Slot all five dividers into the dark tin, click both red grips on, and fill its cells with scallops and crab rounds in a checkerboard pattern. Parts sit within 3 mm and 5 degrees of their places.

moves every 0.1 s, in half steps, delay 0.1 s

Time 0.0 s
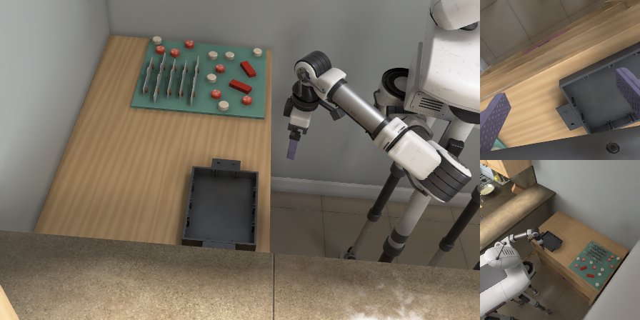C549 R557736473500600500470500405110e625701419

hold
B501499501
B503495503
B505489506
B508482509
B511477513
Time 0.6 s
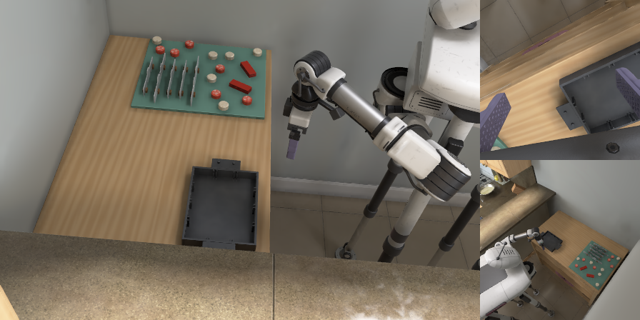C549 R557736474500600500471500404110e625701420

B514472516
B516468518
B518464520
B519461522
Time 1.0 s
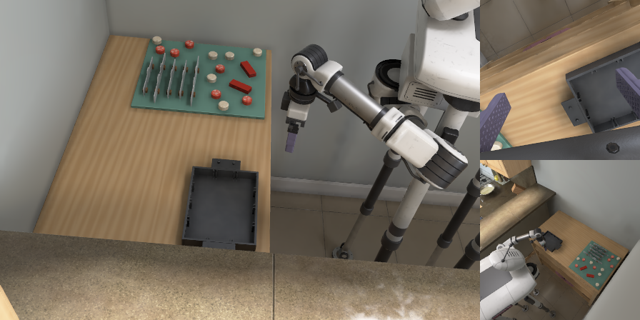C549 R556736480500600500475500403110e626701429

B521458524
B522456525
B523455526
B523455526
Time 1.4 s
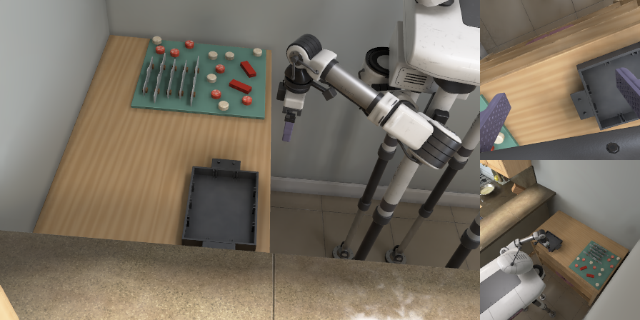C549 R553736491500600500482500402110e627701448

B522455525
B522456524
B521458523
B520461522
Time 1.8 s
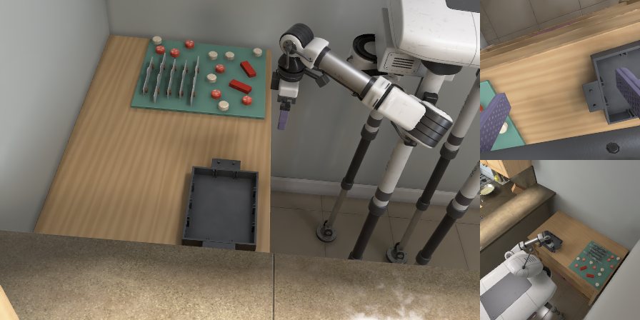C549 R550736501500600500488500401110e627701460

B517465521
B515469518
B513473516
B511477512
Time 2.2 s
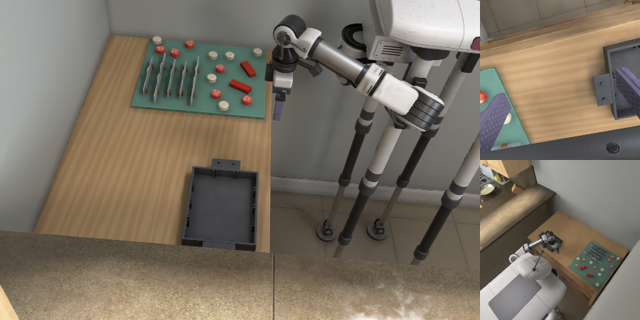C549 R546736509500600500494500400110e626701473

B509483510
B506489506
B503495503
hold
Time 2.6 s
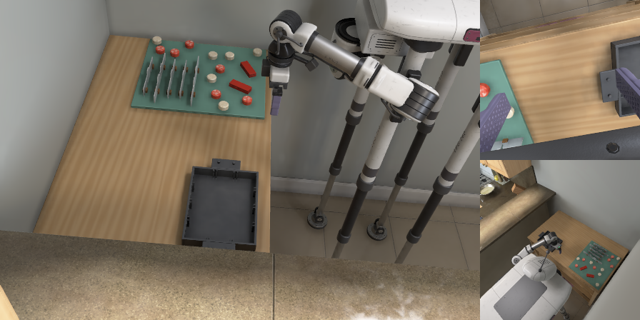C549 R544736513500600500497500400110e625701479

hold
R494504506500496500460
R486508517500490500460
R475514532500482500460
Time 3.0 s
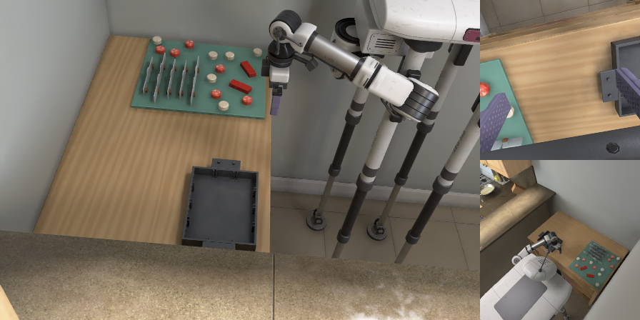C549 R544736513500600500498500400110e624701479

R465518544500474500500e453482498
R456524555500466500460e431492491
R451528562500462500460e416502488
R448530566500460500460e410502493
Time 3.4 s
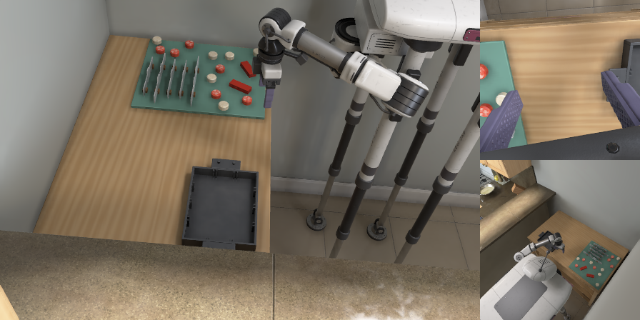C549 R537740522501600500515500401076e615698479

R448528566500460500460e407504496
R448528566501460503469e407506503
R448528566501460503500e404512506
R448530566502460501500e405512510
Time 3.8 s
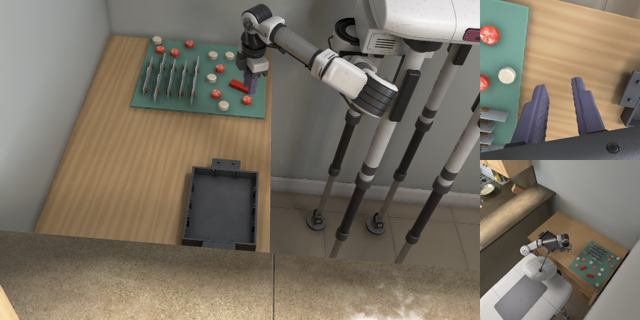C549 R527746535501600499541499409018e596698478

R448528566500460500500e401516515
R448528566500460500500e404518520
R448528566499460502500e411506529
R448528566499460502500e419502531
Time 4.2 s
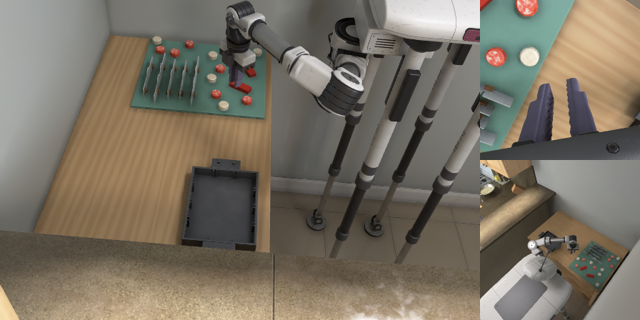C549 R516752548501600499565499424016e576701482

R448528566499460502500e416514535
R448528566502460501500e417518539
R446530565502460501500
R446528565502460501500
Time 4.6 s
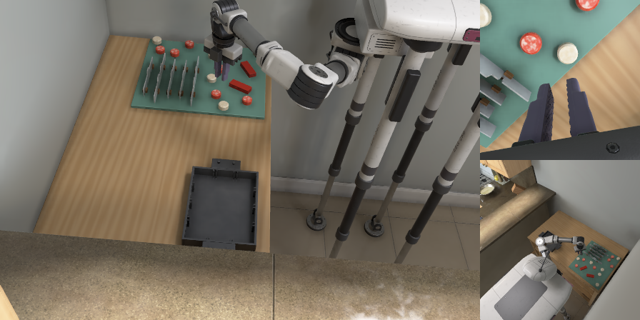C549 R506758562501600499583499445016e559703489

R449528564499460502500
R446528565499462502500e435506553
R448528566501462503500e432532550
R450530560502464501500e437538547
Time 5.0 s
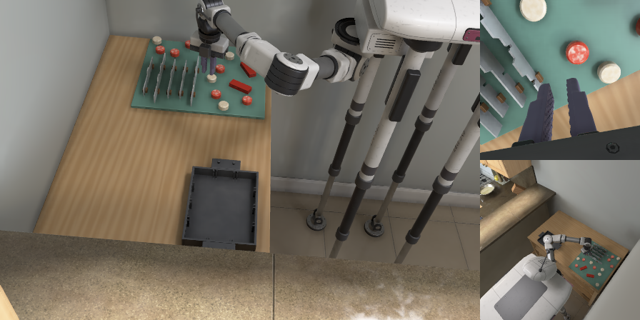C549 R494764577500600499596499473016e542705502

R456532553500466500500
R467532540499476502500
R479530527501484503500
R490524512
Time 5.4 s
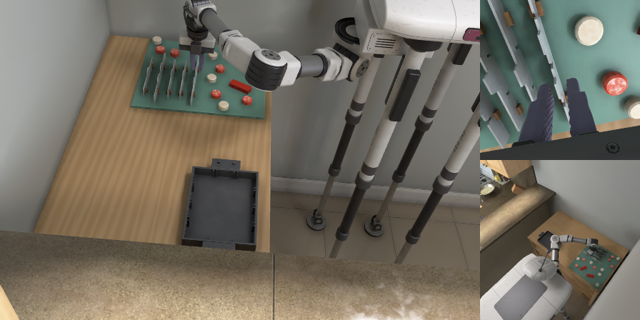C549 R487770586501600499600499492016e534708509

R497514503
R500506500500500500500
hold
hold
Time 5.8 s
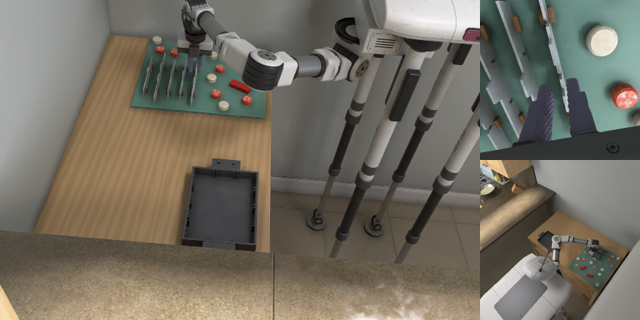C549 R485773588500600500600500496016e533710510

R501516503
R501534504
R501544504
R501540503
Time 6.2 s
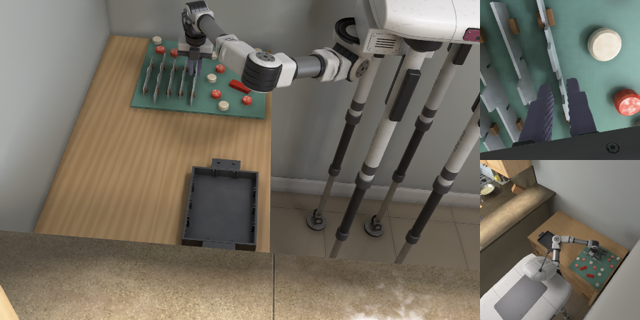C549 R485779588500600500600500496016e532712511

R502532501
R500522500
R500512500
hold
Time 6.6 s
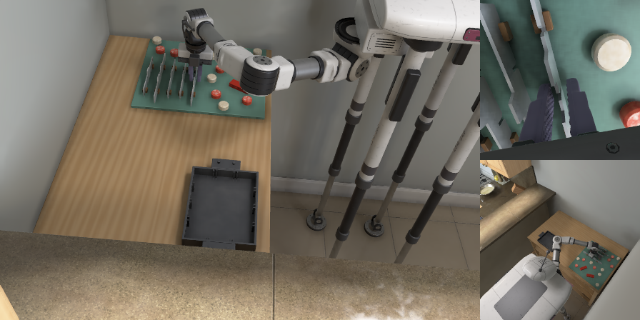C549 R486784588500600499600500496016e532714511

R500500500
R500500500500500500484
hold
R500500500
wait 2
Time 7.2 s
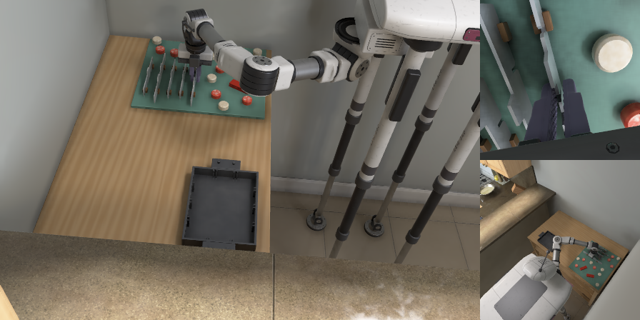C549 R486784588500600499600500496003e531715511

hold
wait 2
R500490500
R500480500
R500462500
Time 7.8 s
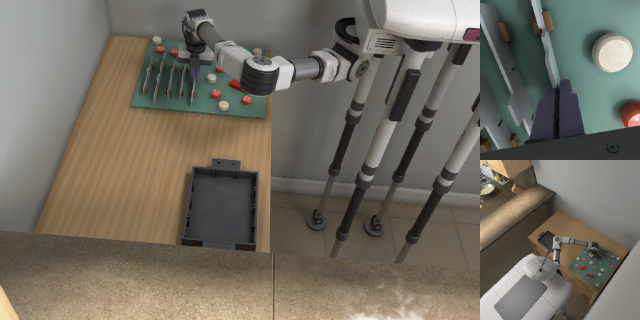C549 R486783588500600500600500496002e532714511

R501448498
R502440488
R506444473
R514460448
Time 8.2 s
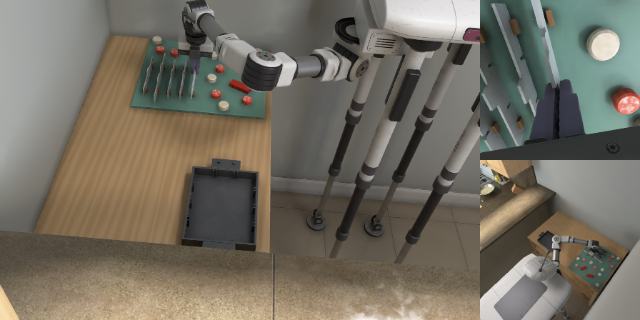C549 R486774588500600500600500496002e533710510

R521476427
R525490405
R526496395
R530500390
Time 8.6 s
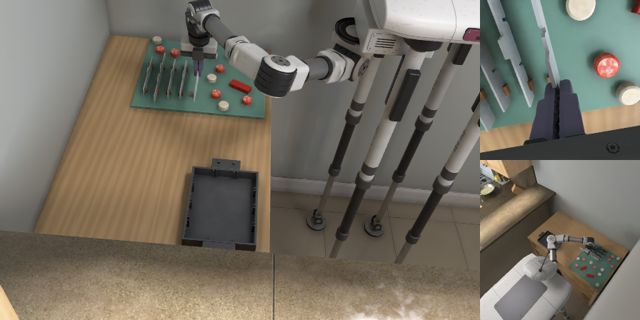C549 R489768574500600500600500495002e543707500

R530500390
R530500390
R528500389502500501500
R528500389
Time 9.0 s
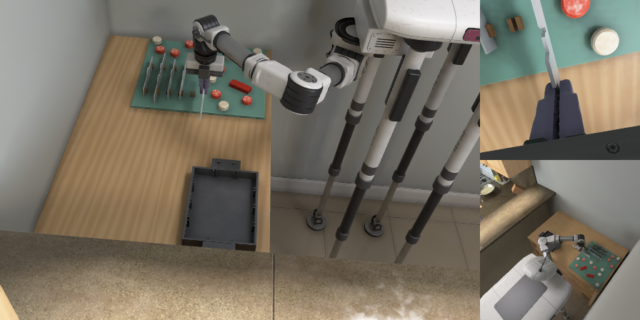C549 R495768552500600500600500495002e559709487

R528500389
R528500389
R528502389
R528500389
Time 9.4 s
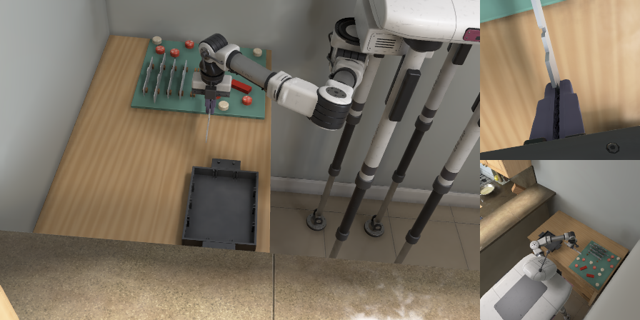C549 R501768529500600501600500495002e577712478

R528500389
R528500389
R528500389501498498500
R528500389
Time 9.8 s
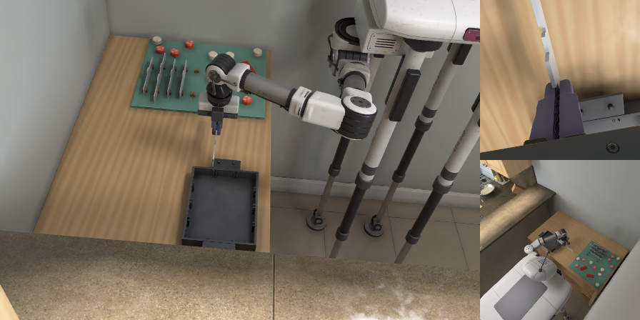C549 R506768507500600502600500496002e592714474

R528500389500500500500
R530500390
R528500389
R529500387
